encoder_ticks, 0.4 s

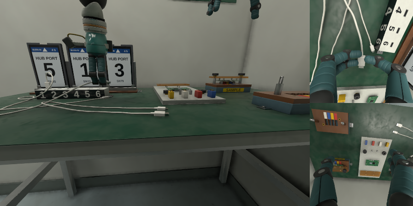R joints 159 85 -103 84 -63 108 122, 505 -339 272, 0 0 -100, 0 100 0, 126, tips 0 -75 146, 12 74 147, -12 74 147. L joints 144 45 -110 83 109 -69 -116, 604 60 63, 18 5 -98, 98 2 18, 7, tips 0 15 129, 12 -7 130, -12 -13 131. Torso joints 332. Base. Camera 179 -22 102, 94 -23 -26, -24 -97 0
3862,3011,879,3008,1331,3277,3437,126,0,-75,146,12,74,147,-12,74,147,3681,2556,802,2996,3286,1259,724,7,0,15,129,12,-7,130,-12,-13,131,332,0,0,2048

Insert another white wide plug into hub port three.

3861,3011,878,3009,1331,3275,3437,126,0,-75,146,12,74,147,-12,74,147,3736,2643,766,3163,3099,1337,586,0,0,-8,112,12,12,117,-12,8,118,333,0,0,2048
